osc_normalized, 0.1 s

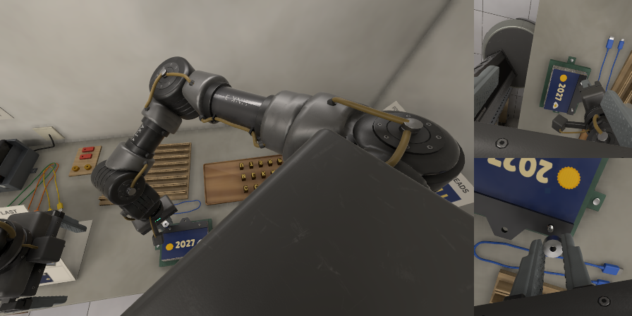R 394 -7 82, 0 0 -100, 7 100 0, 19. L 356 148 319, 0 0 -100, 81 -59 0, 110. Base. Head -44 56. Camera 101 -50 735, 40 -39 -83, -69 -72 0

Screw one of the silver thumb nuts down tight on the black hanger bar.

[-0.010, 0.002, -0.004, 0.000, 0.000, 0.000, 0.83, 0.000, 0.000, 0.000, 0.000, 0.000, 0.000, -1.00, 0.000, 0.000, 0.000, 0.000, 0.000]
